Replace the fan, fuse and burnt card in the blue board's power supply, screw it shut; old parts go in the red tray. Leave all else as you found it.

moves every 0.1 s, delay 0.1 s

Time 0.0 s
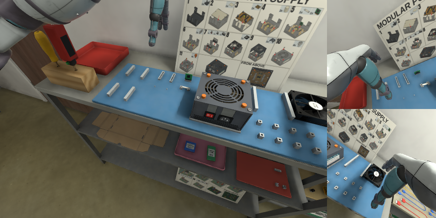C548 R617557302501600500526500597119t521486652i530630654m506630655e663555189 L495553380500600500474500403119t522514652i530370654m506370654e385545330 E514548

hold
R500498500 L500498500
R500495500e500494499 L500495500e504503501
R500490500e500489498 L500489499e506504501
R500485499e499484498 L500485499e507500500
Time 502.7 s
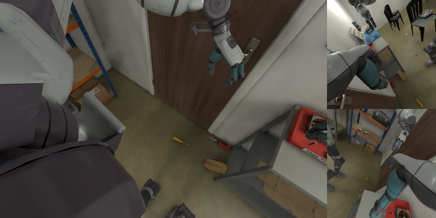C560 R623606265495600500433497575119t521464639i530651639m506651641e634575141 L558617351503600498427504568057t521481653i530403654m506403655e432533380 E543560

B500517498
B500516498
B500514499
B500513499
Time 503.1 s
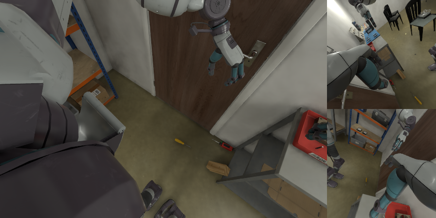C560 R623606265495600499433497575119t521464639i530651639m506651641e635575140 L558617351503600498427504568057t521481653i530403654m506403655e432533380 E543560

B500511499
B500509499
B501508499
B500506499
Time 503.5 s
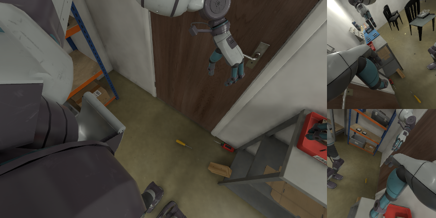C560 R623606265495600499433497575119t521464639i530651639m506651641e635575140 L558617351503600498427504568057t521481653i530403654m506403655e432533379 E543560

B500505499
hold
hold
hold
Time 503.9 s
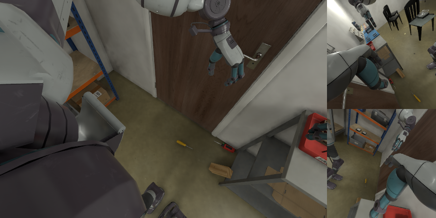C560 R623606265496600499433497575119t521464639i530651639m506651641e635575140 L558617351503600498427504568057t521481653i530403654m506403655e433533379 E543560

hold
E494499
E473495
E440490
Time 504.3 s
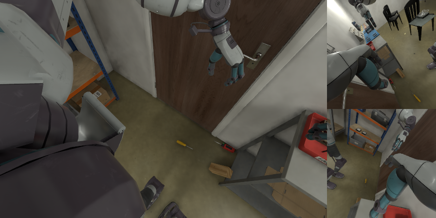C560 R623606265495600500433497574119t521464639i530651639m506651641e635575141 L557617351503600498427504568057t521481653i530403654m506403655e432533379 E543560

E405484
E379479
E367476
E372477
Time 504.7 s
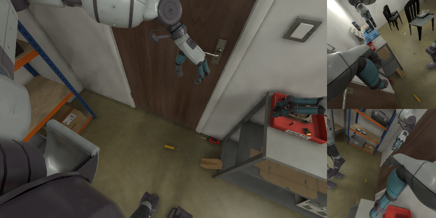C556 R602608309496600498410497544119t521464639i530651639m506651641e659577198 L509618364503600499407504536057t521481653i530403654m506403655e382534343 E521556

E393481
E427487
hold
hold
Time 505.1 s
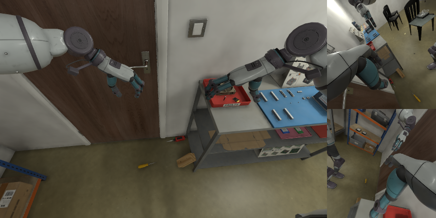C552 R560609344497600496400497503119t521464639i530651639m506651641e659578267 L452620355504600500400504494057t521481653i530403654m506403655e346536283 E496552

hold
hold
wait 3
Rt500501501i500498502
Rt500506504i500493506m500496503
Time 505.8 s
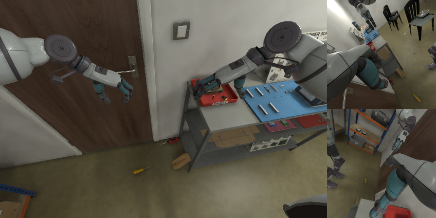C552 R556609346497600496400497499119t521465640i530650640m506651641e657578273 L448620353504600501401504490057t521481653i530403654m506403655e344536278 E494552

Rt502512508i500488509m500489508
Rt498518510i500483511m500484511
Rt500516508m500490508
Rt504510505i500488506m500489507
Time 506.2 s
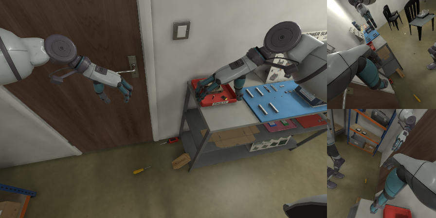C552 R556609346497600496400497499119t520482650i530634651m506637651e657578273 L448620353504600501401504490057t521481653i530403654m506403655e344536278 E494552

Rt501504502i500496502m500493503
Ri500498501m500495502
Rt498501500i500497501m500498500 Li500501500m500501500
R491502499501503499500t499504501i500495501m500496500 L499506499500497500500t500499500
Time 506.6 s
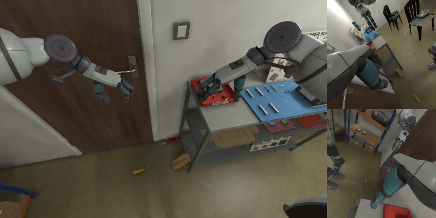C552 R556609346497600496400497499119t522486652i530629654m506630654e657578273 L448620353504600501401504490057t521481653i530403654m506403655e344536278 E494552

R479505497502507498500t499506501m500495500 L497514498500492500500
R465509495503512496500i500497500m500495500 L494523497500486500500
R455510494503516495500t500506501m500499500 L491529496500482500500e494501489
R449511493504518495500t500501500m500498500 L490532496500480500500e495499490
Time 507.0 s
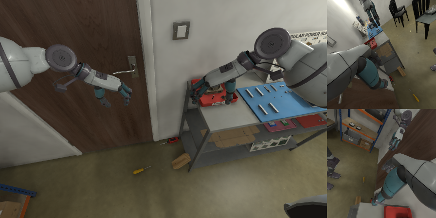C552 R544613345502600499401503514111t521493653i530623655m506625654e654582277 L446629353503600500404503473056t521480653i530404655m506404655e342537275 E494552

R448512493505518495500 L491533496500480500500e495502491
R449513494505518495500t500499500 L492534496500480500500e494511491
R450515494505518495500 L492534495500480501500e493517490
R455518496505518495500 L491534495500480501500e493525488
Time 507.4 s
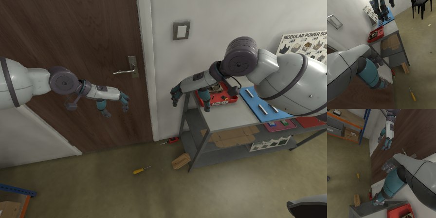C552 R523618343511599503409509539111t521493653i530623655m506624654e641593290 L443642350502600500415502448056t521480653i530404655m506404655e340541272 E494552

R461522497506518495500 L491532496501479500500
R470528499507518495500 L491533496501479500500
R477534501507518495500 L491533496501480500500
R486541505508518495500 L491533496501480501500
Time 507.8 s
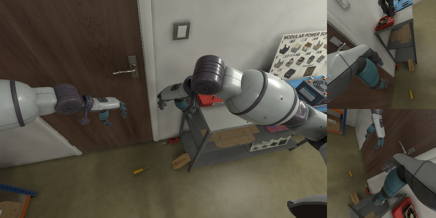C552 R511629343519598506422511562110t521493653i530623655m506624654e627605298 L439656349502600500433501426056t521480653i530404655m506404655e339552268 E494552

R493546507508517495500 L492533496501479501500
R498550508508517494500 L492533496501479500500
R501552509509517494500 L491533496501479500500
R501553509509517494500 L490534496501480501500
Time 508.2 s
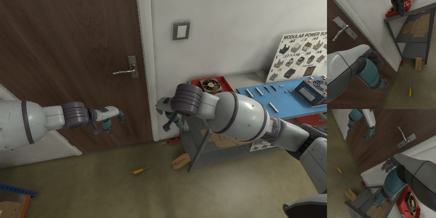C552 R509649347529595511441509580110t521493653i530623655m506624654e619618295 L436669347502600500457501410056t521480653i530404655m506404655e338565264 E494552

R502554509509517494500e481527489 L491534496501480501500e505528498
R503554510509517493500 L491534497501479501500e506526500
R502554510509517493500 L492534497501479501500
R502550509508516494500 L492532496500481501500
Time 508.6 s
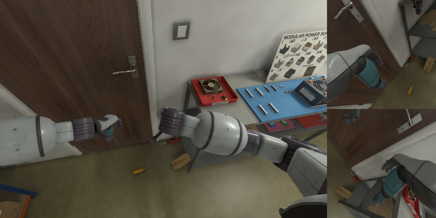C552 R511670351539591513462503593110t521493653i530623655m506624654e610628290 L432683345501600500485500401056t521480653i530404655m506404655e340576263 E494552

R502547507508514495500 L492530496500482501500
R502537507507511495500e482517494 L494523497501485501500
R501529505505508496500e485512497 L496517497501489501500
R502517504503505498500 L498510499500494501500
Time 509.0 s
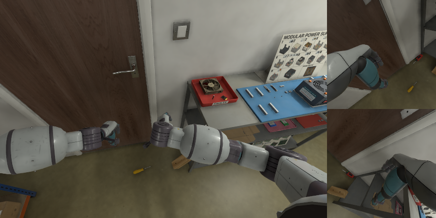C552 R511685354547587514478496598110t521493653i530623655m506624654e602636287 L430693343500600500505500400056t521480653i530404655m506404655e343585263 E494552

R501507501501502499500
R501502499 L500501500
hold
hold
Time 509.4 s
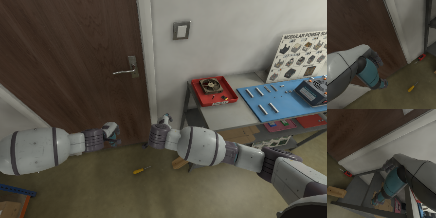C552 R512687354548587514480496598110t521493653i530623655m506624654e601636287 L430694344500600500508500400056t521480653i530404655m506404655e344585264 E494552

hold
Re501497503
Re503489513
Re505482522
R500500501e504478525
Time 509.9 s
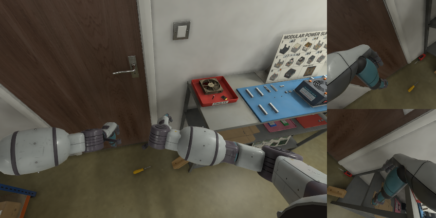C552 R512687354548586514480496598110t521493653i530623655m506624654e602633292 L429694344500600500507500400056t521480653i530404655m506404655e344586264 E494552

R499500500e503477525
Re502476525
Re501477525
Re500476524
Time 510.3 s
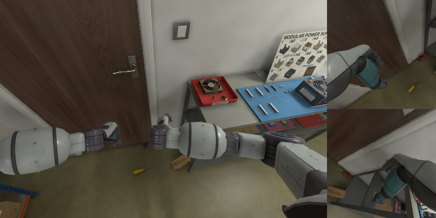C552 R512687354548586514480495598110t521493653i530623655m506624654e603623302 L429694344500600500507500400056t521480653i530404655m506404655e344586264 E494552

Re499475524
Re498475523
R500501499e497476522
Re495475522
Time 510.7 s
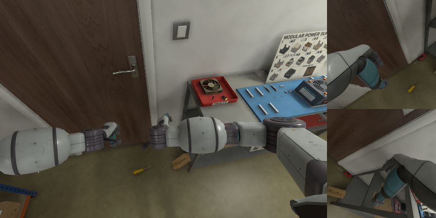C552 R512687354548586514480495598110t521493653i530623655m506624654e603613311 L429694344500600500507500400056t521480653i530404655m506404655e344586264 E494552

Re496480518
hold
hold
hold
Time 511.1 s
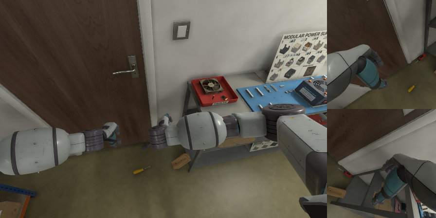C552 R512687354548587514480496598110t521493653i530623655m506624654e602608315 L430694343500600500507500400056t521480653i530404655m506404655e344585264 E494552

hold
hold
Re499496503
Re497488509
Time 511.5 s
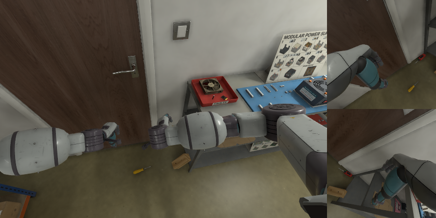C552 R512687354548587514480496598110t521493653i530623655m506624654e601608316 L429694344500600500507500400056t521480653i530404655m506404655e344585264 E494552

Re494481515
Re492478518
Re491477518
R499500500e490476517
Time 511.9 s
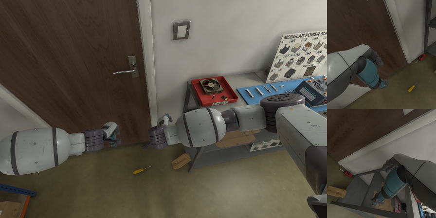C552 R512687354548587514480495598110t521493653i530623655m506624654e599600322 L430694343500600500507500400056t521480653i530404655m506404655e344586264 E494552

Re491479515
hold
hold
hold
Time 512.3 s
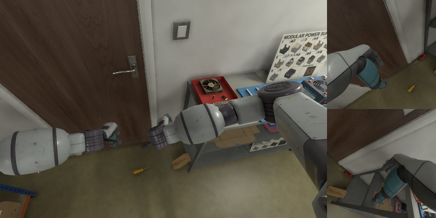C552 R512687354548587514480495598110t521493653i530623655m506624654e596594326 L430694343500600500507500400056t521480653i530404655m506404655e344586264 E494552

hold
hold
hold
R500503499e503508497 L500504499
R500509498499499500500e508524490 L500509498e499516493
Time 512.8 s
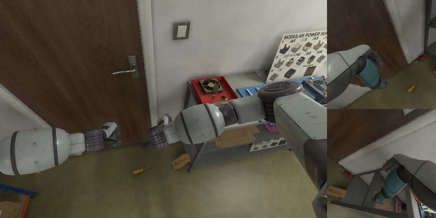C552 R512687354548587514480495598110t521493653i530623655m506624654e597595326 L430694343500600500507500400056t521480653i530404655m506404655e344586264 E494552

R501516496e511540486 L500516496499500500500e498528487
R501519497499500500500e512548486 L500519496499500499500e497535486
R501521499e511553487 L500521498e497539488
R500524500e509556486 L500525499500500500500e498542489
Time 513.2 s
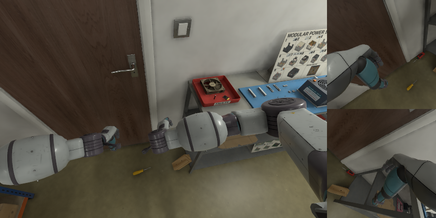C551 R512688346548587511480498598110t521493653i530623655m506624654e601607314 L430695336500600498507498400056t521480653i530404655m506404655e343592253 E494552

R501526501e508556484 L500527500e499543489
R501525502e506551485 L500525502e500540490
R501524501e504547487 L500525501e500537491
R500521501e503542490 L500522501e500534493
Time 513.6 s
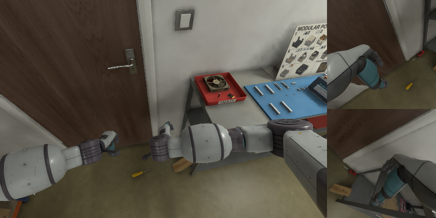C552 R513687339548587512480498598110t521493653i530623655m506624654e605616301 L431694329500600498507498400056t521480653i530404655m506404655e344597242 E494552

R500521501e502540491 L499521501e499532493
R500520501e501539491 L499521501e500531493
R500520501e501537491 L500520501e500530494
R500520501e500536491 L501520501e501530495
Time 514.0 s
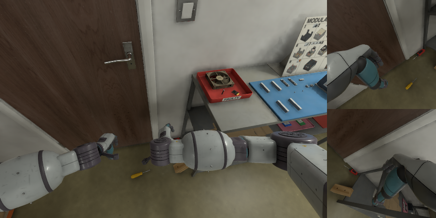C552 R513685335548587512480498598110t521493653i530623655m506624654e606621293 L431692325500600498507498400056t521480653i530404655m506404655e344598235 E494552

R500520501e500535491 L501520500e501529495
R500521501e500535490 L500522500e501529494
R500520501501500500500e500533490 L499520501e501528494
R500521501e499533489 L499522501e502529494
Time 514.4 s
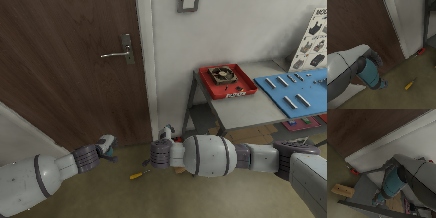C552 R514683333548587512480498598110t521493653i530623655m506624654e607623287 L431690322500600498507498400056t521480653i530404655m506404655e344598231 E494552

R500520501e499532490 L500521500501500500500e502528494
R500522500e499533489 L500522500e502528494
R500520500e499532490 L500520501e502527495
R500521501e498532489 L500521501e502528495
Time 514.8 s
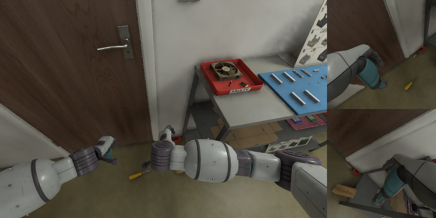C552 R514682330548587512480497598110t521493653i530623655m506624654e607629279 L432690320500600499507499400056t521480653i530404655m506404655e345602225 E494552

R500522501e498533488 L500522501e503529494
R500523500e497533487 L500522501e504530494
R501522501501500500500e497532487 L500522500e504530493
R501521501e497532486 L500521500e504529493
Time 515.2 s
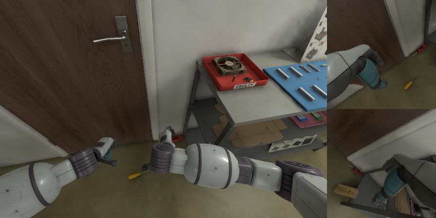C552 R514682329548587512480497598110t521493653i530623655m506624654e606631273 L432689319500600499507499400056t521480653i530404655m506404655e346603222 E494552

R501523500e496533485 L500522500e504530493
R500522501501500500500e495534484 L500522501e505531492
R500522501e494536482 L500522501e506532491
R500519501e493536481 L500520500e505531491
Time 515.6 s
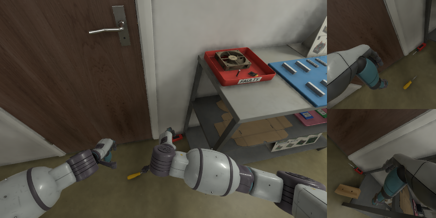C552 R514681327548587513480496598110t521493653i530623655m506624654e605637263 L432689316500600499507499400056t521480653i530404655m506404655e349608215 E494552

R500515500e493534483 L500515500e504529492
R500510500e492528482 L500511501e506524491
R500505501e491520481 Le507518490
R500502500501500499500e493510485 L500501501501500501500
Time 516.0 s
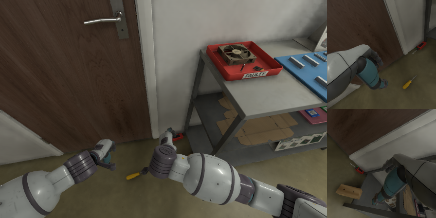C552 R514679325548587513480496598110t521493653i530623655m506624654e602642253 L432686315500600499507499400056t521480653i530404655m506404655e351611210 E494552

R501501500e497504492
Re499501498
L500502499
hold
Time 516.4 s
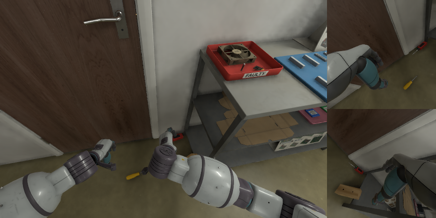C552 R515679325548586514480496598110t521493653i530623655m506624654e601643252 L432686315500600500507500400056t521480653i530404655m506404655e352612209 E494552

R500502499 L500502499e502503497
R500505499e500504500 L500505500e505511493
R500511499e500510500 L500511499e508520490
R500516500e500516500 L500517499e508526489
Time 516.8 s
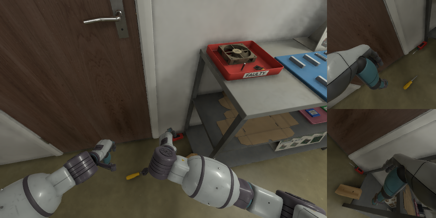C551 R515679325548586514480496598110t521493653i530623655m506624654e601643251 L432687315500600500507500400056t521480653i530404655m506404655e352612208 E494552

R500520500e500521500 L500520499e509530490
R500524500e500524500 L500524499e509533490
R500528499e500526499 L500529500499500500500e510535490
R500529500499500500500e500525499 L500530500e510535491
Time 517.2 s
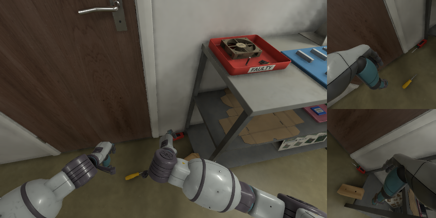C552 R515680321548587514480496598110t521493653i530623655m506624654e601643248 L432687311500600499507499400056t521480653i530404655m506404655e357618200 E494552

R500526500e500525500 L500526500e508531493
R500523500e500524501 L500522500e505529494
R500522499e500525501 L500522500e505528495
R500522500e500525502 L500522500e504527495
